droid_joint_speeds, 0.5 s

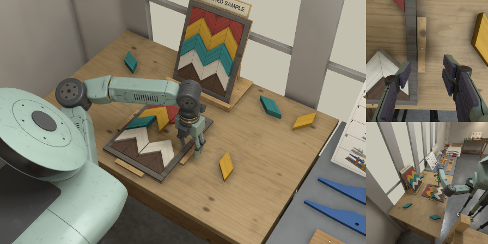R joints -54 110 76 117 66 93 -68, 625 -62 921, -1 1 -100, 3 -100 -1, 55. Torso joints 588. Base. Camera -202 -659 2177, 54 40 -74, 57 -82 -3

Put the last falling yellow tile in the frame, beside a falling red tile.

[0.62, 0.01, 0.24, -0.36, 0.09, -0.08, -1.44, 0.54, 0.001, 0.000, 0.000, 0.000]
